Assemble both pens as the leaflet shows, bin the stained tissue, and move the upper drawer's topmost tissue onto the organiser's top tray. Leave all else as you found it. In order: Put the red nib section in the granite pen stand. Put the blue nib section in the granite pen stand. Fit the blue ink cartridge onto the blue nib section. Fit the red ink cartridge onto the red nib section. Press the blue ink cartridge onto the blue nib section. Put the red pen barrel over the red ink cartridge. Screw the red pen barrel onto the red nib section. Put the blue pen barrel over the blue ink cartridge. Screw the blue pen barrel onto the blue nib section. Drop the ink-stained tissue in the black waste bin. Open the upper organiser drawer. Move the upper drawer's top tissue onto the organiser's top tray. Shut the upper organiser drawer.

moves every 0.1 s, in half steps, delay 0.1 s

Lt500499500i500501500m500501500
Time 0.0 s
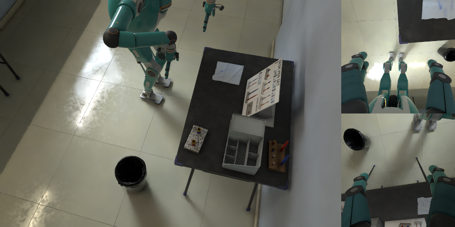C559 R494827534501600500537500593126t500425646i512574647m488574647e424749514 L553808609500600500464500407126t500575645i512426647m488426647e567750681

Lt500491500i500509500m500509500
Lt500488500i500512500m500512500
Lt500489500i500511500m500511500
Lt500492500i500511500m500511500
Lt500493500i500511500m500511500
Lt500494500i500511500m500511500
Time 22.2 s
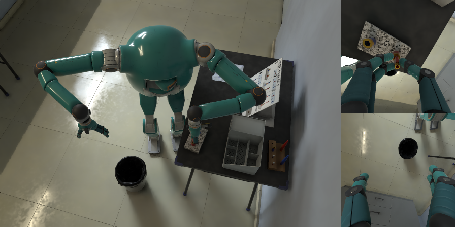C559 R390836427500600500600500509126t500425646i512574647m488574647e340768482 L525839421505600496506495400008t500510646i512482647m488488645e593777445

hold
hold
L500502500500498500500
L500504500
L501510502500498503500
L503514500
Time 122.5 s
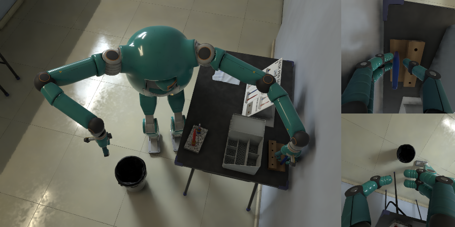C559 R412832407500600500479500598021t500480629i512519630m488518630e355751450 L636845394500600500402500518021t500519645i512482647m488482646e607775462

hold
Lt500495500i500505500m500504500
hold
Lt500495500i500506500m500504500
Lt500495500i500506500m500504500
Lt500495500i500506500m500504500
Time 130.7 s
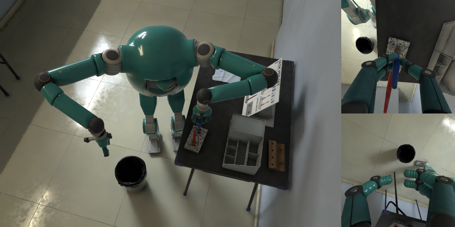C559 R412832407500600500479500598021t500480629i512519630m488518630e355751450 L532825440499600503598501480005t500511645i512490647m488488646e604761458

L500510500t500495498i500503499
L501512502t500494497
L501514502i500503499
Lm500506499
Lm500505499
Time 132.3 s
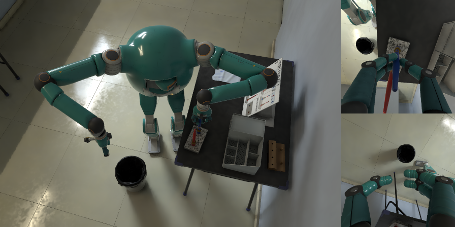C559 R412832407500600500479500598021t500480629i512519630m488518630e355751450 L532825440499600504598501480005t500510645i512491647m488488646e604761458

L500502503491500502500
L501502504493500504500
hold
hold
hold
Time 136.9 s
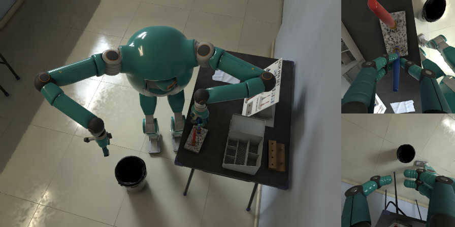C559 R412832407500600500479500598021t500480629i512519630m488518630e355752450 L530828440501600501424500564004t500510645i512491646m488488646e602764455

L505504503500618500500
L504502502502616499500
L504502502502616499500
L506504501501618502500e504498507
L506504501501618502500
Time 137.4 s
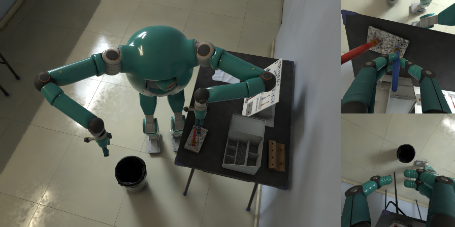C559 R412832407500600500479500598021t500480629i512519630m488518630e355751450 L531828441502600500522500598004t500510645i512491646m488488646e603765456

L506502501500616500500
L504502499500610500500
L504504499500568500500
L502504499500524500500
L500502500
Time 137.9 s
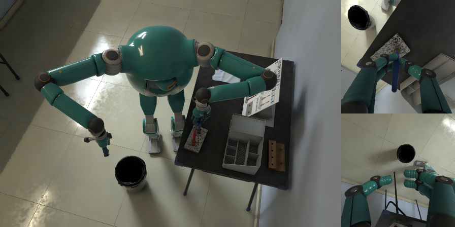C559 R412832407500600500479500598021t500480629i512519630m488518630e355751450 L532828440500600499592500539004t500510645i512491646m488488646e604765458

hold
Lt500496499m500505499
Lt500499500i500501500m500502500
Lt500501500i500499500m500499500
Lt500502500i500498500m500498500
Lt500503500i500496500m500496500
Lm500497500
hold
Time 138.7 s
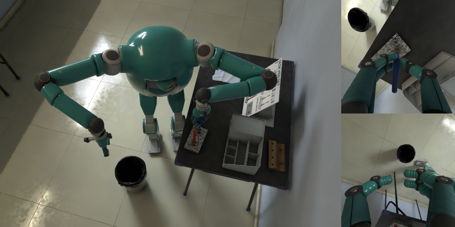C559 R412832407500600500479500598021t500480629i512519630m488518630e355751450 L532828440500600499593500537009t500513645i512489646m488485646e604765458

Lt500501500i500498500
L500500500500492500500t500502500i500498500m500501500e496494498
L500500500500454500500i500498500e496492498
L497500500500414500500t500502500
L497500500500394500500
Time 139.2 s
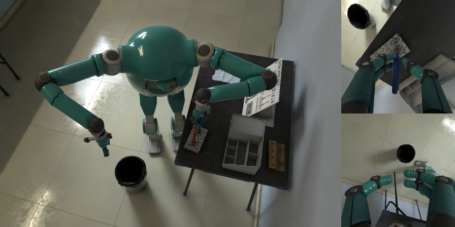C559 R412832407500600499479500598021t500480629i512519630m488518630e355751450 L532828440501600499581500558014t500516645i512485646m488485646e604764457

L498502501500390500500m500500501
L497500500500390500500e496498495
L496500501500390500500
L496498501500390500500
L497498500500390500500e499496498
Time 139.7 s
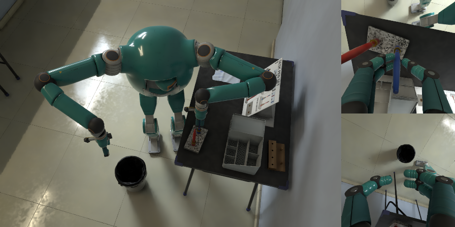C559 R412832407500600500479500598021t500480629i512519630m488518630e355752450 L531828441501600500502500600015t500516645i512485647m488485647e603764456

L499500498500390500500
L497500497500390500500
L497502497500390500500
L497500497500390500500e499496498
L500500497500390500500
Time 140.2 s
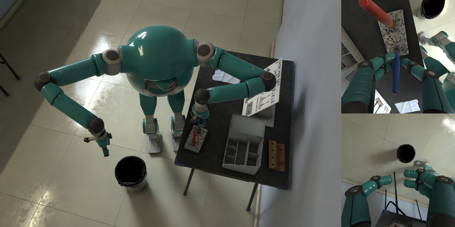C559 R412832407500600500479500598021t500480629i512519630m488518630e355752450 L531828440500600501410500544015t500516645i512485647m488485647e603764456

L500500497500390500500
L500500497500390500500e503494503
L500500497500392500500
L502500496500390500500
L503500497500390500500
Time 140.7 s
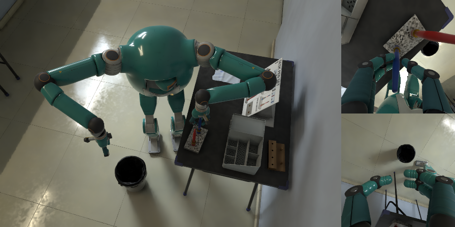C559 R412832407500600499479500598021t500480629i512519630m488518630e355751450 L531828439499600501411500454015t500516645i512485647m488485647e603763456

L503500497500390500500
L503500500500390500500e500494503
L503500500500390500500
L503500500500390500500
L503500500500390500500
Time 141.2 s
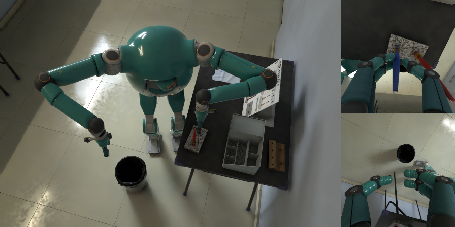C559 R412832407500600500479500598021t500480629i512519630m488518630e355751450 L531828439499600499494499400015t500516645i512485647m488485647e604763458

L503500500500392500500e501496502
L504500502500390500500
L503500503500390500500
L503500503500390500500e497494500
L500500503500398500500
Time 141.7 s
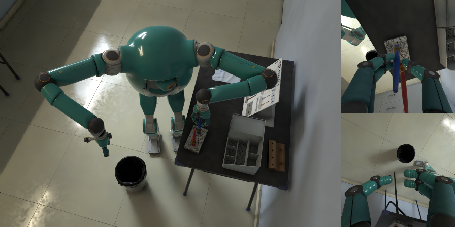C559 R412832407500600500479500598021t500480629i512519630m488518630e355751450 L532828439500600499588499453015t500516645i512485647m488485647e604762458

L500500500500436500500
hold
L500500500500496500500
hold
hold
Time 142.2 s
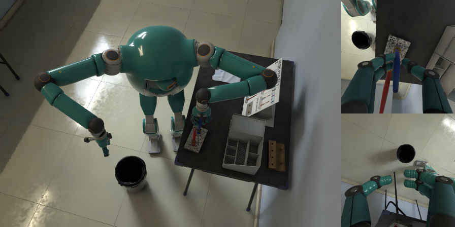C559 R412832407500600500479500598021t500480629i512519630m488518630e355751450 L532828440501600498600499490015t500516645i512485647m488485647e604762458

Lt500497500i500504500m500505499
Lt500496500i500505500m500506499
Lt500496500i500505500m500506500
Lt500496500i500505500m500504500
Lt500501500i500501500m500505500
Lt500498499i500502499m500502499
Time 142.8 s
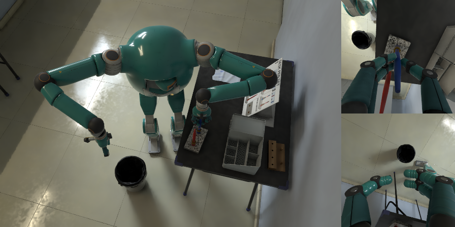C559 R412832407500600500479500598021t500480629i512519630m488518630e355751450 L532828440500600498599499490007t500513646i512489647m488490647e604762458

Lt500494497i500504498m500503498
hold
L500500500500508500500t500495498m500502499
L500500500500546500500
L500500497500586500500m500503499
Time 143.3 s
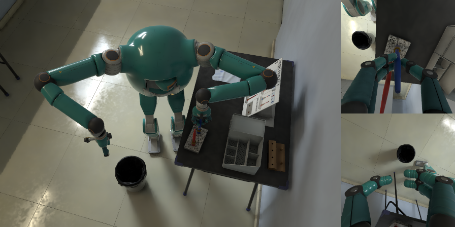C559 R412832407500600500479500598021t500480629i512519630m488518630e355751450 L532828440500600498599499488006t500513645i512489647m488491646e604762458

L499500496500606500500e501496502
L497500497500610500500t500495499
L497500497500610500500t500494498i500505498m500504498
L496500498500610500500
L497500500500610500500
